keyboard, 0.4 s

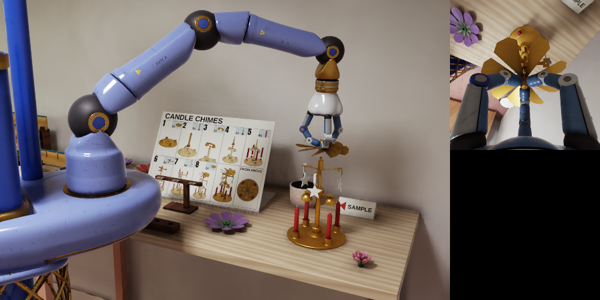R 262 335 1250, -1 100 0, 87 1 -49, 10, tips 0 -14 132, 11 6 132, -11 6 133. Base. Camera 598, 0 27 96, 100 -1 0

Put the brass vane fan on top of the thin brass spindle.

> d1 f6 x10
